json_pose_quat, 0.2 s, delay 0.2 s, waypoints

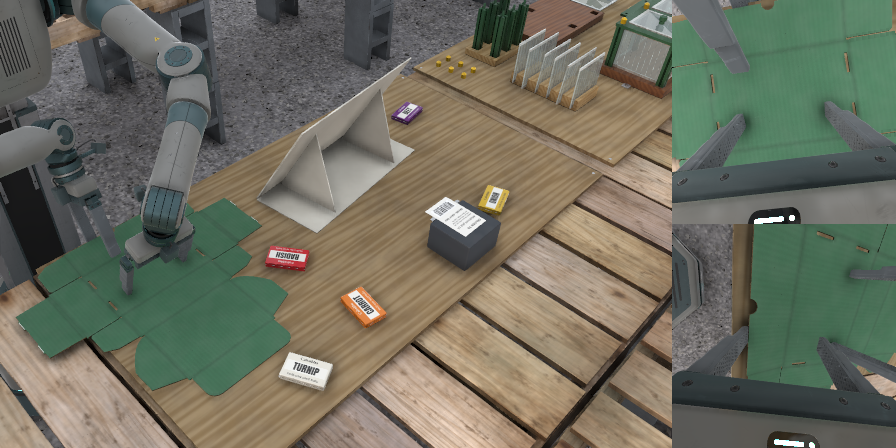R 503 -26 38, 36 0 -93, 93 0 36, 109. L 634 20 18, -37 0 -93, 0 100 0, 128. Base. Camera 1599 -425 1083, -51 53 -68, 71 71 2
{"right": {"position": [0.503, -0.026, 0.038], "rotation": [0.131, 0.696, 0.694, 0.131], "gripper": 0.109}, "left": {"position": [0.634, 0.020, 0.018], "rotation": [0.187, -0.001, -0.982, 0.000], "gripper": 0.128}, "base": [0.000, 0.000, 0.000]}

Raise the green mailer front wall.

{"right": {"position": [0.516, -0.031, 0.067], "rotation": [0.139, 0.694, 0.692, 0.139]}, "left": {"position": [0.631, 0.020, 0.004], "rotation": [0.189, -0.003, -0.982, 0.000]}, "base": [0.000, 0.000, -0.001]}
